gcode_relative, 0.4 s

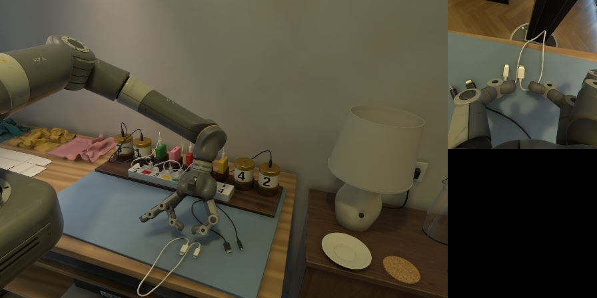R 458 -132 61, -53 0 -85, -13 99 8, 22, tips 0 -24 158, 30 123 158, 0 22 160, -30 124 157. Base. Camera -74 -423 627, 84 30 -45, 36 -93 4

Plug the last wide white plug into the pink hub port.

G91 G1 X-3.5 Y6.4 Z-23.8 A0.0 B0.0 C-1.7 S22.5
